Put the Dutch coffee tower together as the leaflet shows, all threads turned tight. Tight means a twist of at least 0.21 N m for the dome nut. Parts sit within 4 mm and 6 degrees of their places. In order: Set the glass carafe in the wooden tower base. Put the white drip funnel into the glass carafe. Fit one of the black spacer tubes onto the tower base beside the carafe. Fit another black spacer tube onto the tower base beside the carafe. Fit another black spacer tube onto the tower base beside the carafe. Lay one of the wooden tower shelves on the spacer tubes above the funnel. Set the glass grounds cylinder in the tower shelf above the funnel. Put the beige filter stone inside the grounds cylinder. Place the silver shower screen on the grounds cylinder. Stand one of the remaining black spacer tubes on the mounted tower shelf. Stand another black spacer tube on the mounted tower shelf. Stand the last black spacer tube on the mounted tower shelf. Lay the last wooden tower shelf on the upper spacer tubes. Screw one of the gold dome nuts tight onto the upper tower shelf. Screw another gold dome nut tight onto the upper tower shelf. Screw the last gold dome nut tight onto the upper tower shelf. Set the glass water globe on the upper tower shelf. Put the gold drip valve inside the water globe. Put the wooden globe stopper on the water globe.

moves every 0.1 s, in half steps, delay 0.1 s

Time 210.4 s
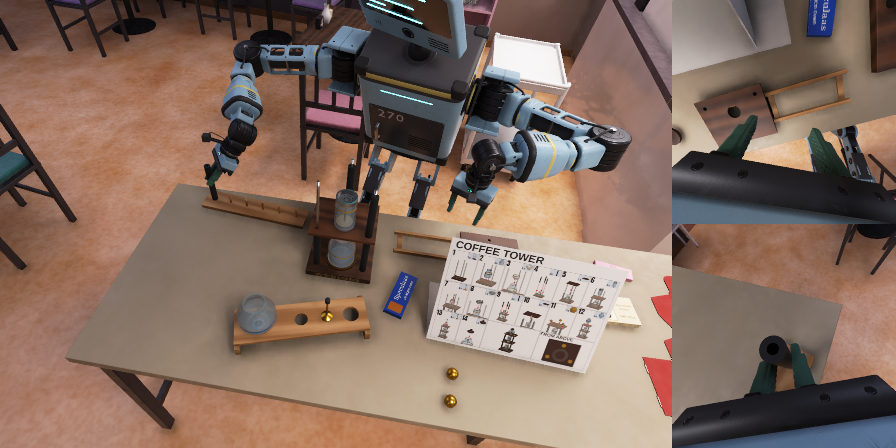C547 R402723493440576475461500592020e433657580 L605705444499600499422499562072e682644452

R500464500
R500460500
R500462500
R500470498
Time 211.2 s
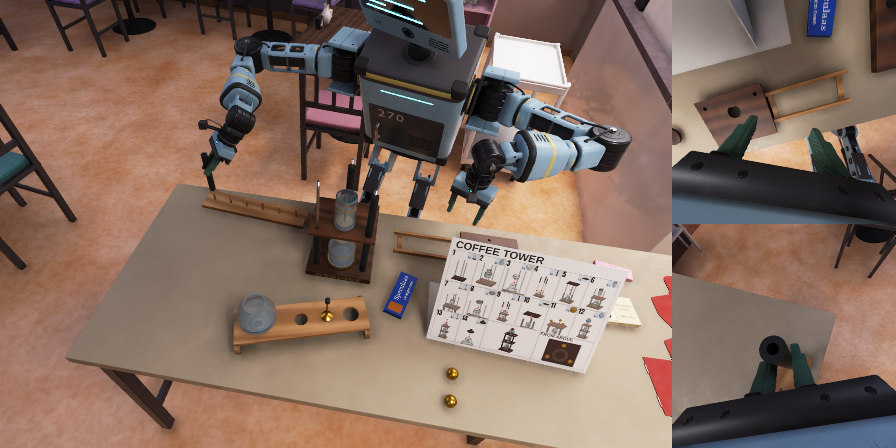C547 R402712493441577475462500592020e434655582 L605705444499600499422499562072e682644452

R508490492500494500500
R520478482500490500500
R536460470500482500500
R550444456500474500500
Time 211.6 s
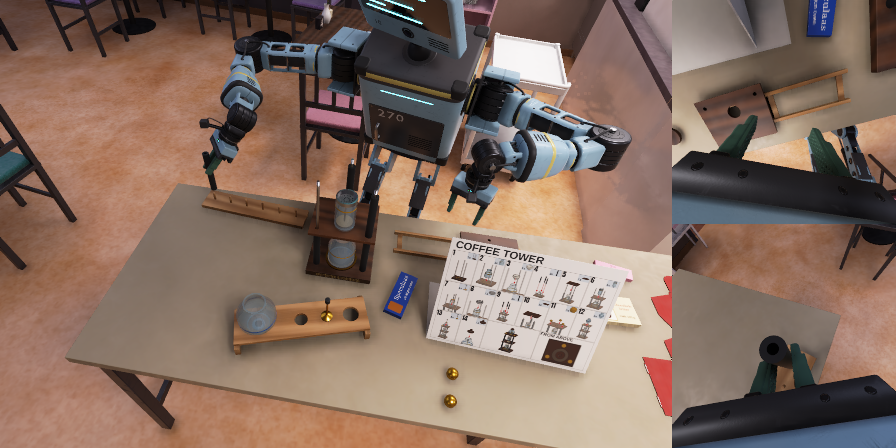C547 R405709490442577472456500590020e433654582 L605705444499600499422499562072e682644452

R558434450500472500500
R562430448500470500500e496478478
R562430446500468500500
R562430446500468500500
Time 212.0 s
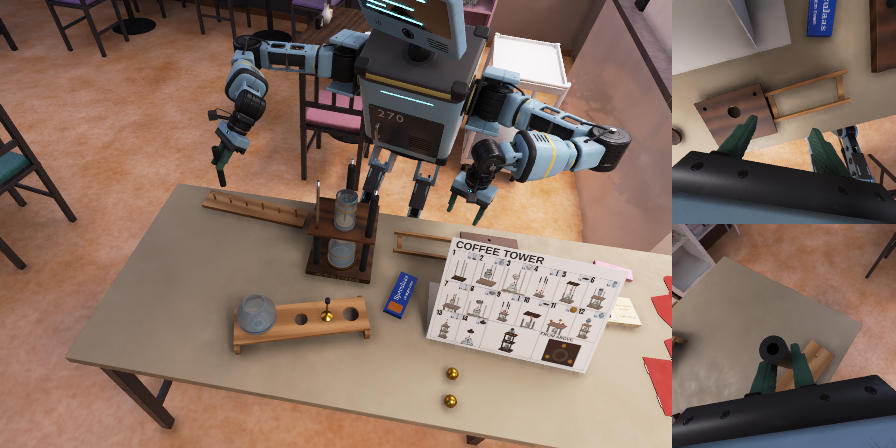C547 R418694479450576460437500578020e433651578 L605705444499600499422499562072e682644452

R564432448500468498500
R562432448500470498500
R562430448500470500500
R564430446500468500500
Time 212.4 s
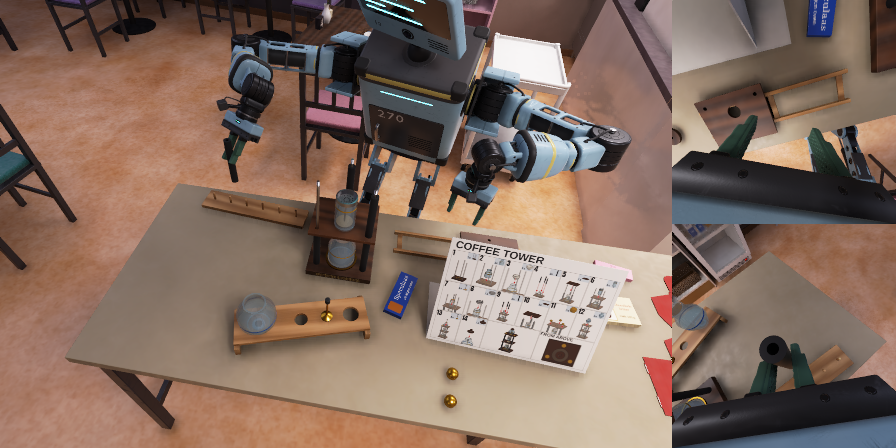C547 R432678468461577449421500561020e433647570 L605705444499600499422500562072e682644452

R564430448498468500500
R562432448498468500500e510464454
R562434450500468500500e512464450
R562436454500468500500
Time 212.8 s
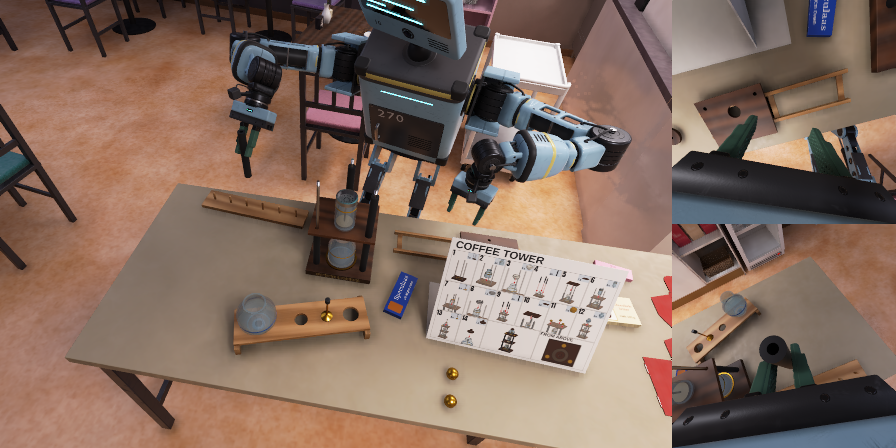C547 R446663456474576441408500539020e434640560 L605705444499600499422500562072e682644452

R560442458500468500500
R556442460498466500500
R554448464500466498500
R552452468500466498500
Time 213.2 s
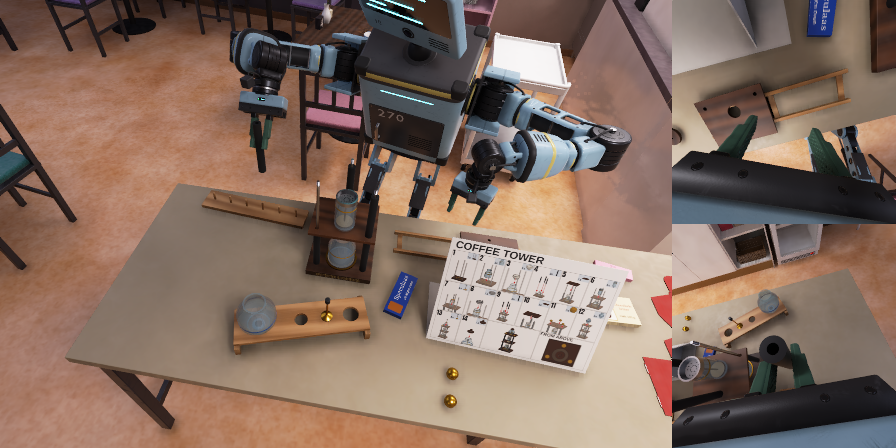C547 R460650447490577436401500515020e437635550 L605705444499600499422500562072e682644452

R550456470498466500500
R552458470498466500500
R556462468500472500500
R560466464500480500500e528474454
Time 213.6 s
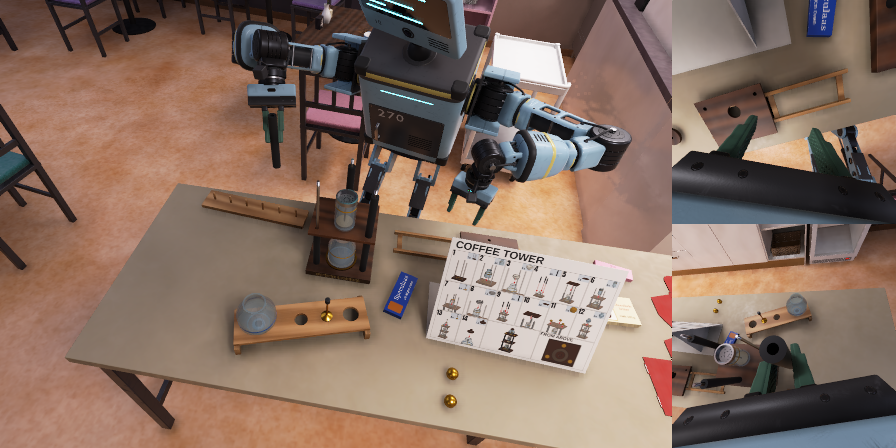C547 R471640440507576436401500489020e441631541 L605705444499600499422500562072e682644452

R568474460500488500500e534472448
R574482456e538474446
R576492454498506500500
R572496456498510500500
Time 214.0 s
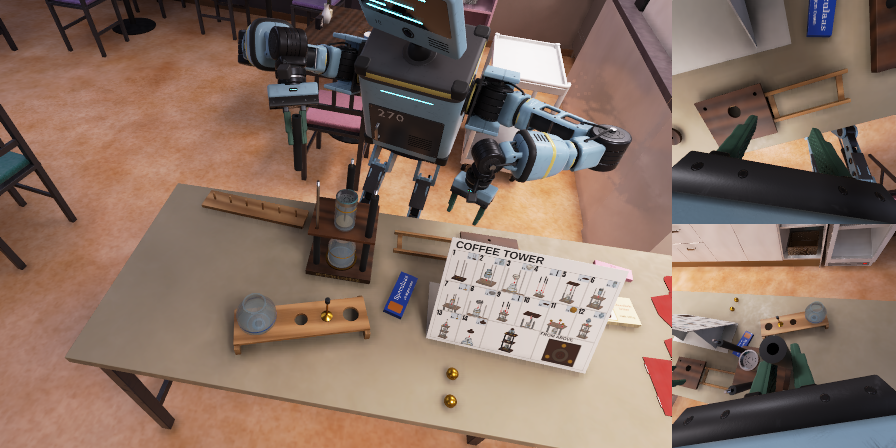C547 R487635431511577437402500482020e448626530 L605705444499600499422500562072e682644452

R556498466500508500500
R536498480500506500500
R516500492
R502500498
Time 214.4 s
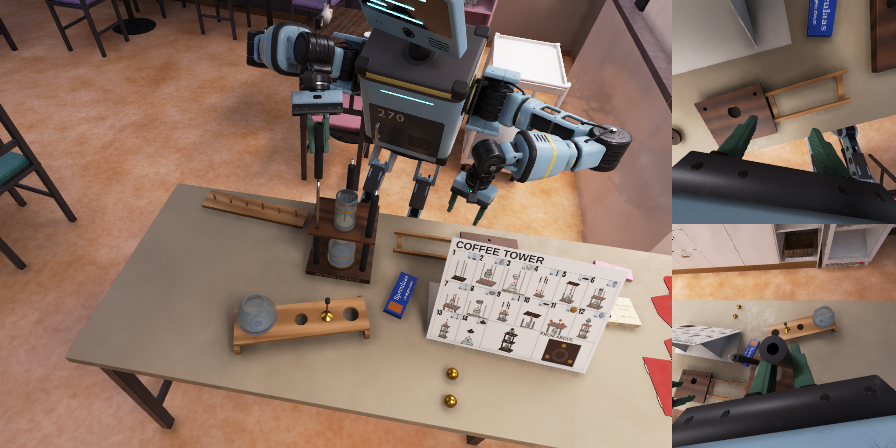C547 R498635424508577436401500488020e456622521 L605705444499600499422499562072e682644452

hold
hold
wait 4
R500502500
R500504498
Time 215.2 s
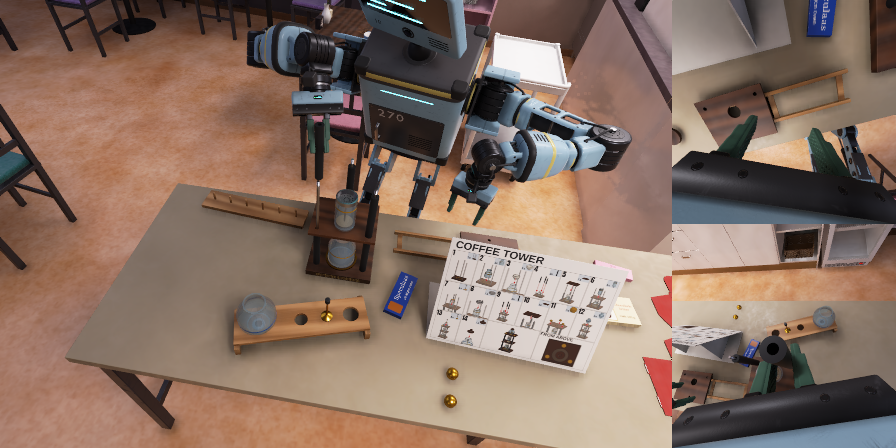C547 R498635424508577436401500488020e456622520 L605705444499600499422499562072e682644452

R498506498
R498508498498500500500
R500510500
R500510500
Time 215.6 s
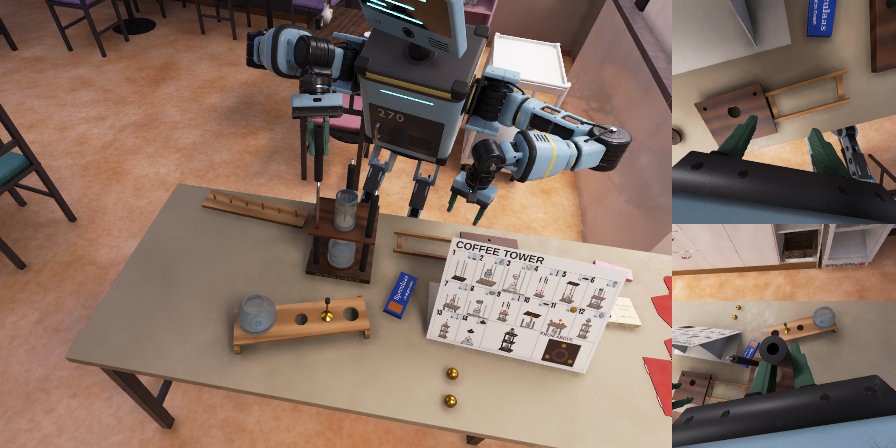C547 R497637424508576436401500488020e456623520 L605705444499600499422499562072e682644452

R500508500
R500508500
R500510500
R498508500
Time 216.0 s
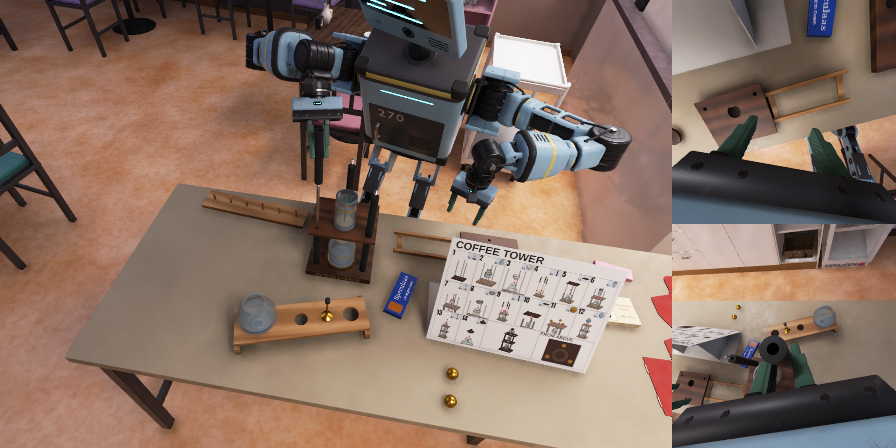C547 R497638424508576435401500488020e455624521 L605705444499600499422499562072e682644452

R500504500
hold
hold
R500500500
